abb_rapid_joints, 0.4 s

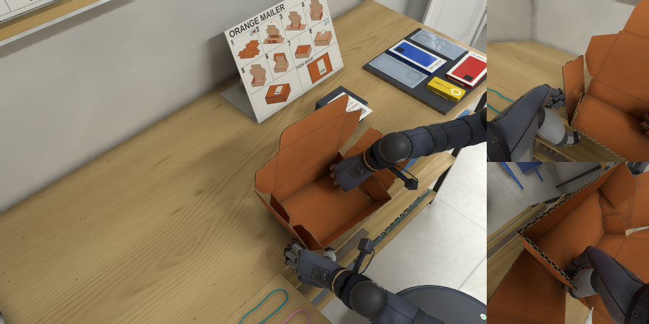R joints 22 13 -49 95 2 -79 -27, 506 -78 870, 32 -57 -76, 46 79 -41, 0, tips 16 35 125, 21 50 124, 5 47 124, -12 45 121, -27 49 109. L joints -8 21 -5 101 52 -33 26, 508 185 898, 28 -74 -62, -95 -31 -6, 62, tips 15 -8 124, 21 -85 126, 4 -85 125, -12 -86 122, -28 -88 110. Torso joints 826. Base. Camera 406 742 1855, 29 -58 -76, -89 -45 0
T_ROB_R: MoveAbsJ [22.3,12.7,-49.1,95.2,1.7,-78.6,-27.4], vmax, fine, tool0;
T_ROB_R: g_MoveTo 0.0;
T_ROB_R: Set_thumb [15.5,35.4,124.5];
T_ROB_R: Set_index [20.7,50.5,124.3];
T_ROB_R: Set_middle [4.7,47.1,123.5];
T_ROB_R: Set_ring [-12.3,45.1,120.9];
T_ROB_R: Set_little [-27.0,49.4,109.5];
T_ROB_L: MoveAbsJ [-8.2,21.1,-4.7,100.8,51.7,-32.8,26.1], vmax, fine, tool0;
T_ROB_L: g_MoveTo 62.1;
T_ROB_L: Set_thumb [14.5,-8.1,124.3];
T_ROB_L: Set_index [20.9,-85.0,126.2];
T_ROB_L: Set_middle [3.9,-85.4,125.3];
T_ROB_L: Set_ring [-12.4,-85.5,121.8];
T_ROB_L: Set_little [-27.7,-87.9,109.5];
Set_torso [826.1];
Set_base [0.0,0.0,0.0];

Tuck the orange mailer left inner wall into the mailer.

T_ROB_R: MoveAbsJ [22.4,12.4,-49.4,94.1,1.5,-78.5,-27.4], vmax, fine, tool0;
T_ROB_R: Set_thumb [14.1,56.6,116.7];
T_ROB_R: Set_index [20.9,50.5,124.6];
T_ROB_R: Set_middle [4.7,46.8,122.8];
T_ROB_R: Set_ring [-12.3,45.7,120.9];
T_ROB_R: Set_little [-27.0,49.3,109.5];
T_ROB_L: MoveAbsJ [-12.0,14.4,-3.0,103.4,42.7,-23.0,24.2], vmax, fine, tool0;
T_ROB_L: g_MoveTo 61.3;
T_ROB_L: Set_thumb [15.4,-8.5,124.3];
T_ROB_L: Set_index [20.9,-84.9,125.1];
T_ROB_L: Set_middle [4.0,-85.2,125.1];
T_ROB_L: Set_ring [-12.3,-85.7,121.8];
T_ROB_L: Set_little [-27.7,-88.3,109.0];
Set_base [-0.1,0.0,0.0];
